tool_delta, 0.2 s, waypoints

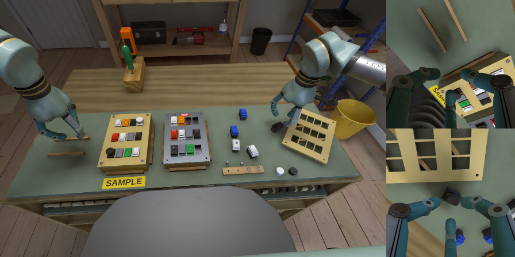R 319 483 426, 0 100 0, -91 0 -42, 38, tips 0 -27 147, 23 13 146, -23 14 146. L -351 429 322, 0 100 0, -6 0 100, 37, tips 0 27 146, 23 -14 147, -23 -14 147. Base. Head -4 52. Camera 578, 0 79 61, 100 0 0

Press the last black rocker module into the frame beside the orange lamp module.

R500501500500500500499t500501500i500500500m500500500 L500500500500500500499t500500500i499500500m500500500 B500500500
